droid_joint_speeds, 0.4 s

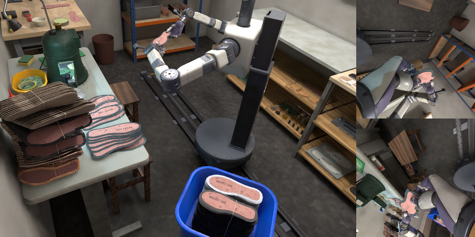R joints 52 47 -42 103 -85 64 -41, 579 -94 913, 22 98 2, 13 -1 -99, 0, tips 15 38 124, 20 54 125, 5 51 125, -13 48 122, -28 49 110. L joints 66 60 -70 108 -58 39 -56, 547 94 913, 20 -96 20, -13 18 97, 1, tips 15 -37 124, 22 -54 126, 4 -52 123, -12 -49 121, -28 -50 110. Torso joints 535. Base. Camera -250 1540 1706, 30 -70 -65, -90 -44 6

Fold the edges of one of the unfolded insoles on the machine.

[0.00, 0.00, 0.00, 0.00, 0.00, 0.00, 0.00, 1.00, 0.000, 0.000, 0.000, 0.000, 0.000, 0.000, 0.000, 0.000, 0.000, 0.000, 0.000, 0.000, 0.000, 0.000, 0.000, 0.00, 0.00, 0.00, 0.00, 0.00, 0.00, 0.00, 0.65, 0.001, 0.054, 0.003, 0.000, -0.056, 0.003, 0.000, -0.043, 0.005, 0.001, -0.053, 0.003, 0.000, -0.062, 0.000, 0.000, 0.000, 0.000, 0.000]
